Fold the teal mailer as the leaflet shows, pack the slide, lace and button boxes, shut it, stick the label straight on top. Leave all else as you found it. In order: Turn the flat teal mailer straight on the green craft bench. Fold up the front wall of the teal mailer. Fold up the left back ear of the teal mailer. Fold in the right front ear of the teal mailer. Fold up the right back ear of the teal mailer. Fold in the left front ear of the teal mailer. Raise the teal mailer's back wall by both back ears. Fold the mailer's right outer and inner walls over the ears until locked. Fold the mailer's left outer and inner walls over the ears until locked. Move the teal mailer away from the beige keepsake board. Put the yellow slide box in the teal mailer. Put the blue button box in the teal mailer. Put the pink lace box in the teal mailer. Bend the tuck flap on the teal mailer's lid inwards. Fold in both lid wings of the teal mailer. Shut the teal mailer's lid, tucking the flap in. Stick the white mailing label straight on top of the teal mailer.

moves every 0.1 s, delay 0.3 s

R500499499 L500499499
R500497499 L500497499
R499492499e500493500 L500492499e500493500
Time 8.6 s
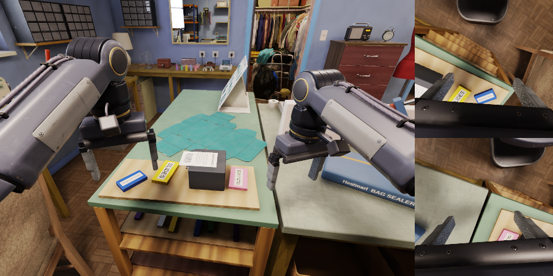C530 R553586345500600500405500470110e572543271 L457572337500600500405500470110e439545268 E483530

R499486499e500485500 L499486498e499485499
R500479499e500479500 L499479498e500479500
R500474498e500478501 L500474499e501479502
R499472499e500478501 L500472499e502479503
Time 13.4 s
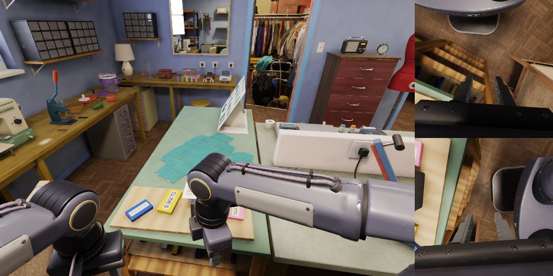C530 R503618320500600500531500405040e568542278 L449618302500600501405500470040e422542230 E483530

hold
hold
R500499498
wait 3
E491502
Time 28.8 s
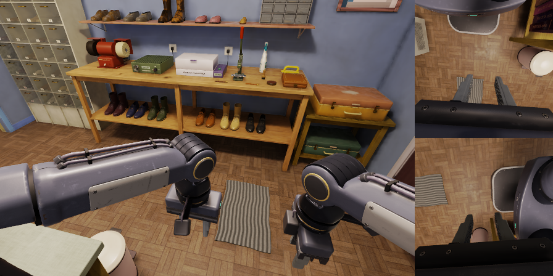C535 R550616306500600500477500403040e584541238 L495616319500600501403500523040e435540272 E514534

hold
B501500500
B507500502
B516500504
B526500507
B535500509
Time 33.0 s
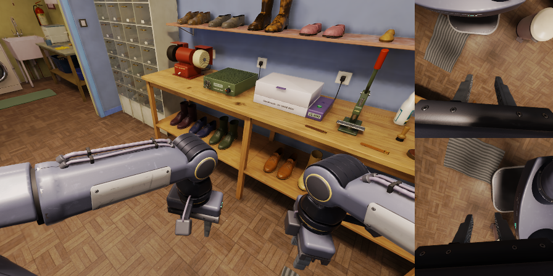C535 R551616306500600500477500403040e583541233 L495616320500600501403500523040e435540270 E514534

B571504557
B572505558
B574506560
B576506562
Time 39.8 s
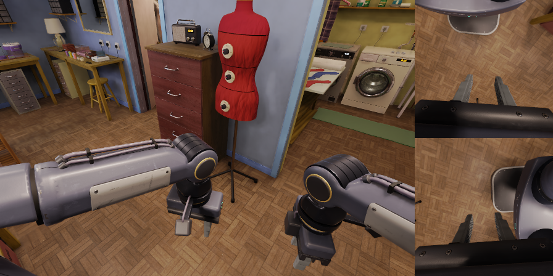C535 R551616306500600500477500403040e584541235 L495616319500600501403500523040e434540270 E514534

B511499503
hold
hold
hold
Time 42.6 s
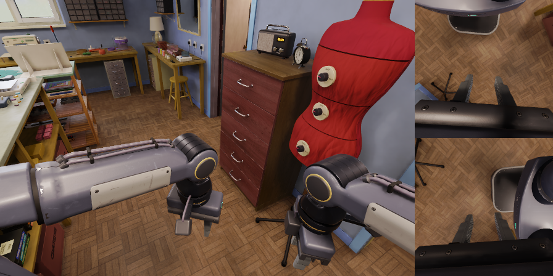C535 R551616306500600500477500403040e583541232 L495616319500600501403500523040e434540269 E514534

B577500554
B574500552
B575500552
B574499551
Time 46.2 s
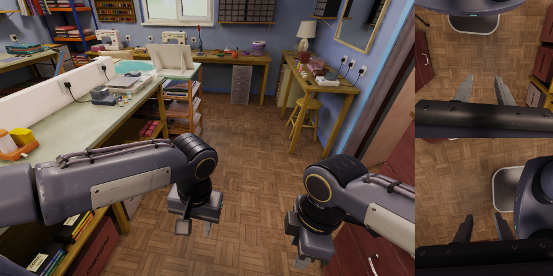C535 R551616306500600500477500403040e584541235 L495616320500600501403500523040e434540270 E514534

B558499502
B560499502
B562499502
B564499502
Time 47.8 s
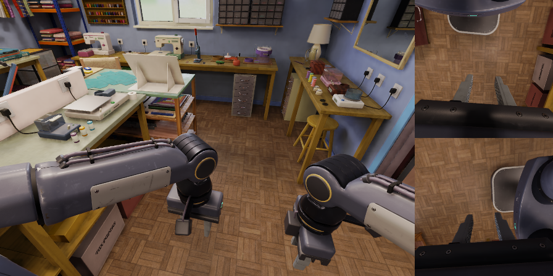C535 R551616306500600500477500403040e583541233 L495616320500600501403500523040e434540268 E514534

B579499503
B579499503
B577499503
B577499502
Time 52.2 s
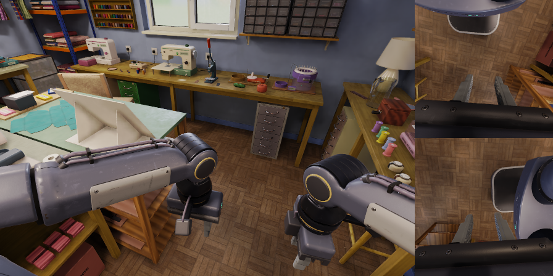C535 R551616306500600500477500403040e584541238 L495616320500600501403500523040e434540272 E514534

B571477548
B571477548
B570477547
B570477547
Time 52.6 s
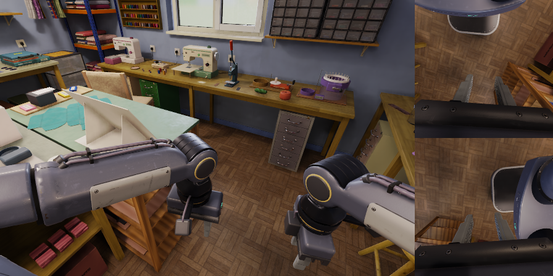C535 R551616306500600500477500403040e584541238 L495616320500600501403500523040e435540273 E514534

B569478547
B565479545
B565479544
B559480540
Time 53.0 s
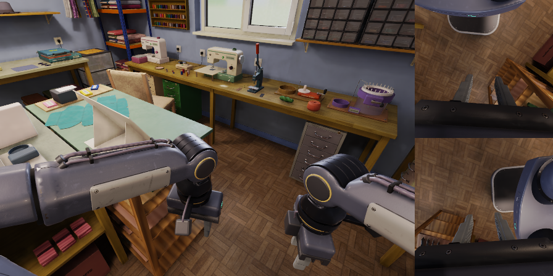C535 R550616306500600500477500403040e582541233 L495616319500600501403500523040e433540270 E514534

B557481539
B552482535
B546484531
B541486527
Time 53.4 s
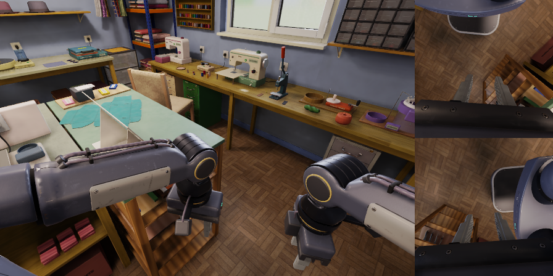C535 R551616306500600500477500403040e582541233 L495616319500600501403500523040e433540270 E514534

B535488524
B528490519
B521492515
B514495510
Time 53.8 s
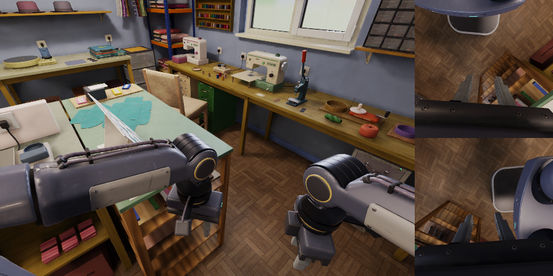C535 R550616306500600500477500403040e583541235 L495616319500600501403500523040e433540271 E514534

B507498505
B503498503
B502493507
B504486514
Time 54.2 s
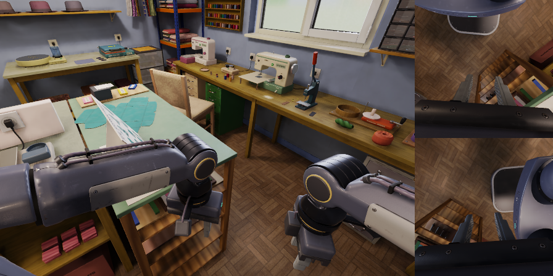C535 R550616306500600500477500403040e584541236 L495616319500600501403500523040e434540271 E514534

B507479521
B509473528
B511467535
B513461542
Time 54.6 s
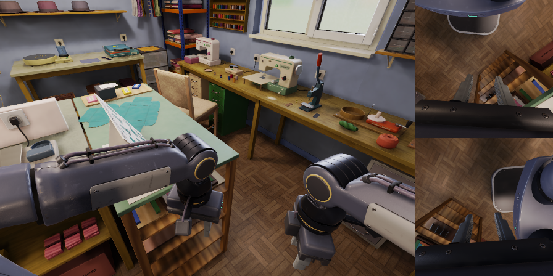C535 R551616306500600500477500403040e584541237 L495616319500600501403500523040e434540273 E514534

B516455547
B518451552
B519447557
B521441563
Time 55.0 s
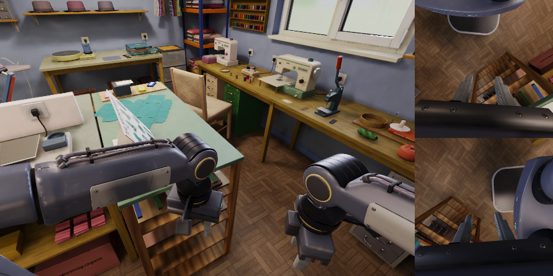C535 R551616306500600500477500403040e582541236 L495616319500600501403500523040e433540273 E514534

B522439565
B524436568
B526434571
B526432573
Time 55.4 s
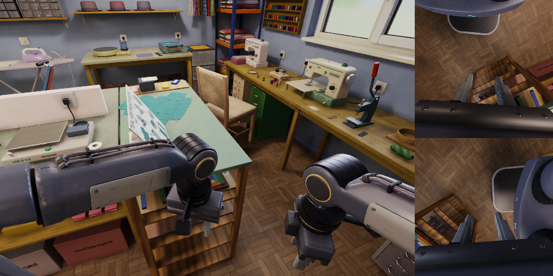C535 R551616306500600500477500403040e585541238 L495616319500600501403500523040e435540272 E514534

B526431575
B526431574
B527430575
B526432573
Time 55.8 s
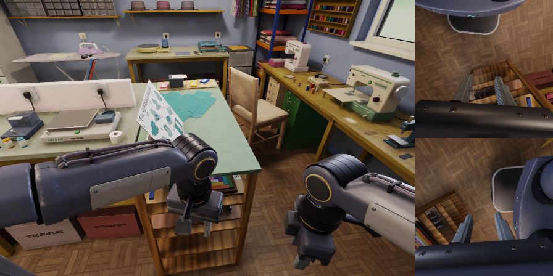C535 R551616306500600500477500403040e580541235 L495616319500600501403500523040e432540274 E514534

B525433571
B524435569
B523438566
B521443562
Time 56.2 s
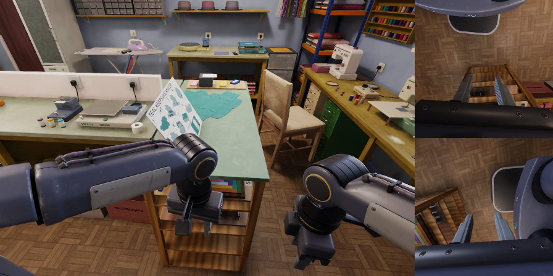C535 R550616306500600500477500403040e580541235 L495616319500600501403500523040e432540274 E514534

B519447556
B518451553
B516456546
B514461541
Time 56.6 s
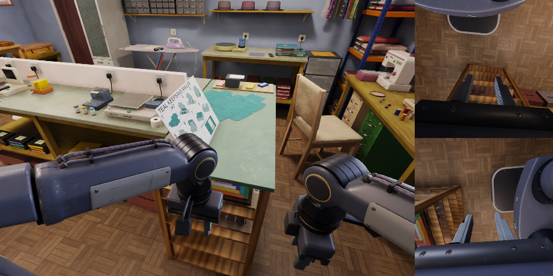C535 R551616306500600500477500403040e581541236 L495616319500600501403500523040e432540274 E514534

B511466536
B509473529
B506480521
B504487514
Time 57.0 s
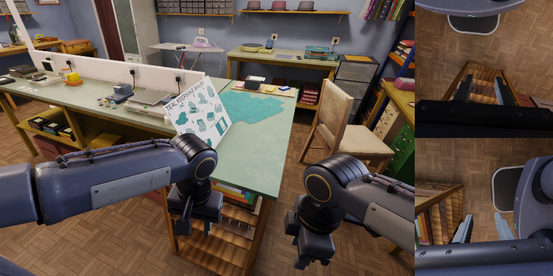C535 R550616306500600500477500403040e582541236 L495616319500600501403500523040e433540273 E514534

B502493507
hold
hold
hold
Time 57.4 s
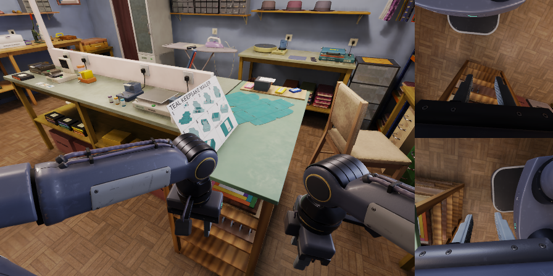C535 R550616306500600500477500403040e583541237 L495616319500600501403500523040e434540272 E514534

B500498503
B499494509
B498489516
B497485524
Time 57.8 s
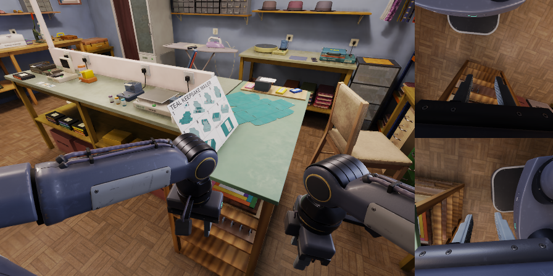C535 R551616306500600500477500403040e584541237 L495616319500600501403500523040e435540272 E514534

B496480532
B495474541
B494469547
B494466553
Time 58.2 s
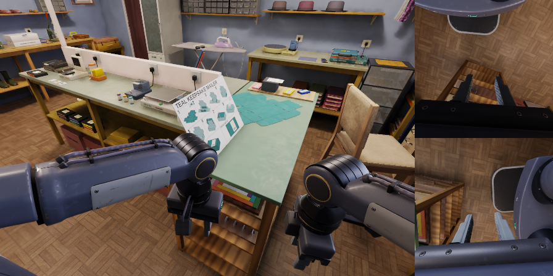C535 R551616306500600500477500403040e584541237 L495616319500600501403500523040e434540273 E514534

B493463559
B493458567
B493456570
B492452574
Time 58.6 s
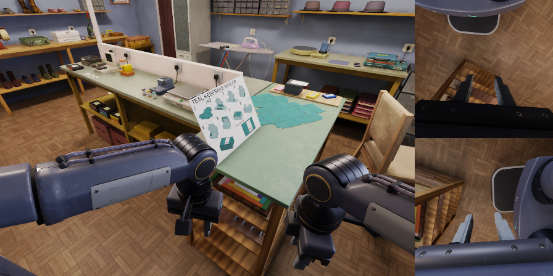C535 R551616306500600500477500403040e583541237 L495616319500600501403500523040e434540275 E514534

B492449579
B492448581
B492447583
B492445586
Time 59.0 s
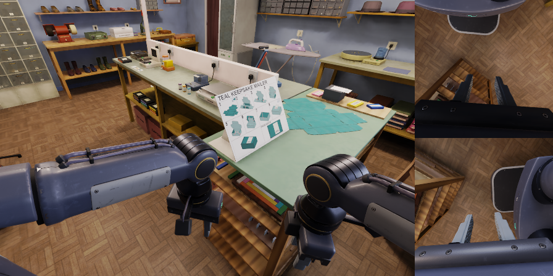C535 R551616306500600500477500403040e582541236 L495616319500600501403500523040e434540275 E514534

B492445586
B492445587
B492447583
B492447582
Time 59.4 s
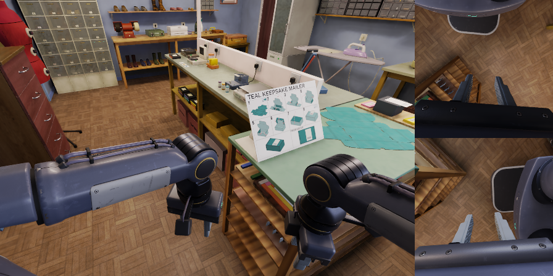C535 R551616306500600500477500403040e582541236 L495616319500600501403500523040e434540276 E514534

B492449580
B492450579
B492453573
B493455570
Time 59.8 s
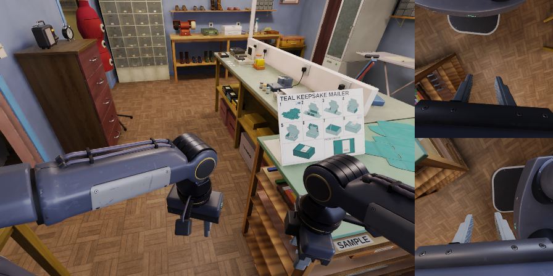C535 R551616306500600500477500403040e582541236 L495616319500600501403500523040e433540276 E514534

B493458565
B494463559
B494468551
B495471546
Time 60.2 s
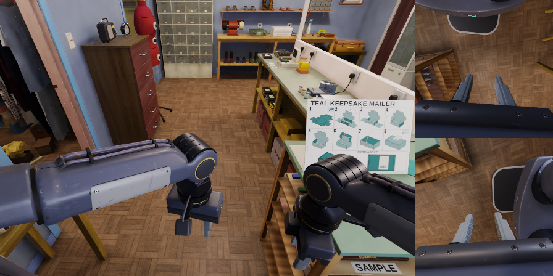C535 R551616306500600500477500403040e582541237 L495616320500600501403500523040e433540275 E514534

B495475538
B496480531
B497486523
B498491515
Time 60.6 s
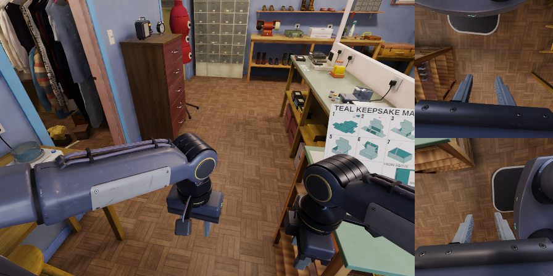C535 R551616306500600500477500403040e584541238 L495616319500600501403500523040e435540272 E514534

hold
B500497501
B500494500
B500489500
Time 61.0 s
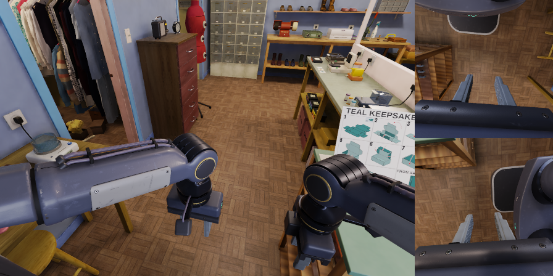C535 R551616306500600500477500403040e584541237 L495616319500600501403500523040e434540272 E514534

B499483500
B499478500
B499473500
B500468500
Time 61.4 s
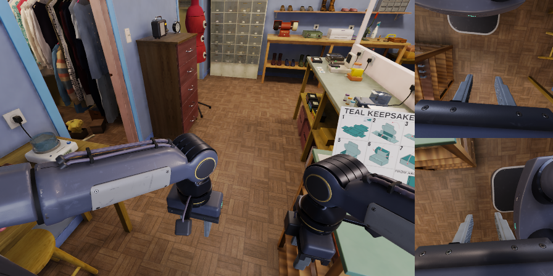C535 R551616306500600500477500403040e584541238 L495616319500600501403500523040e434540272 E514534

B499464500
B499460499
B499455499
B499451500
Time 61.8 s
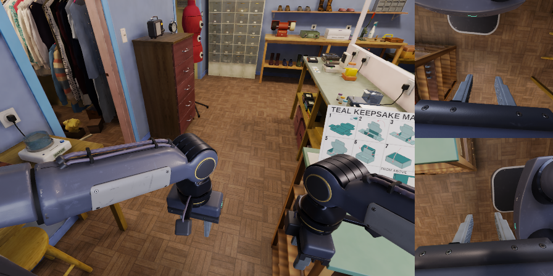C535 R551616306500600500477500403040e583541238 L495616319500600501403500523040e433540273 E514534

B499446500
B499443500
B498440499
B498437499
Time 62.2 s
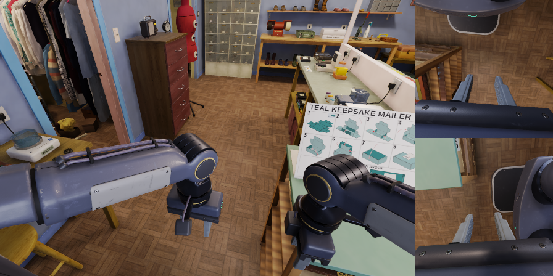C535 R551616306500600500477500403040e585541237 L495616319500600501403500523040e435540272 E514534

B498433499
B499431500
B499429500
B498427500
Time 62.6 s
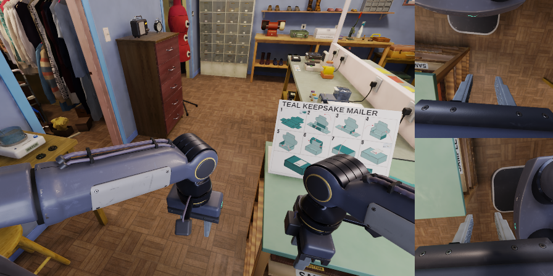C535 R551616306500600500477500403040e581541238 L495616319500600501403500523040e432540273 E514534

B498426499
B498424499
B498425499
B498424500
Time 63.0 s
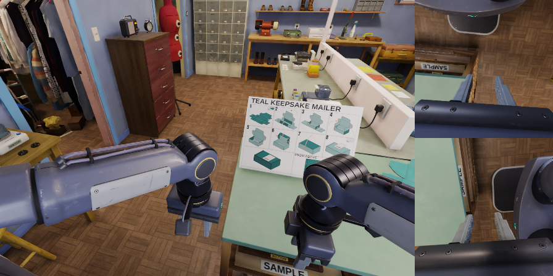C535 R551616306500600500477500403040e581541238 L495616319500600501403500523040e431540273 E514534

B498423500
B498423500
B498423499
B498425499
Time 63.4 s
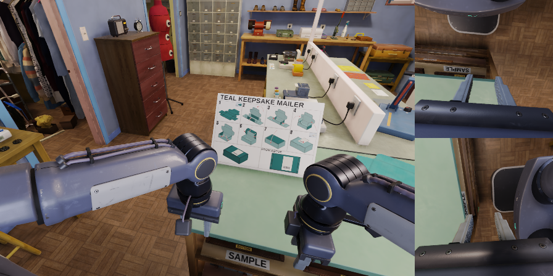C535 R551616306500600500477500403040e581541238 L495616319500600501403500523040e431540273 E514534

B499426499
B499427500
B498431500
B498432500
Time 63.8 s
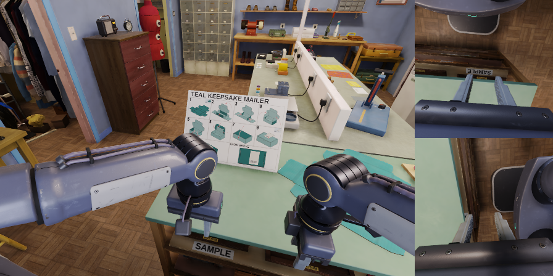C535 R551616306500600500477500403040e580541239 L495616319500600501403500523040e431540273 E514534

B498436499
B499438499
B499440500
B499445500
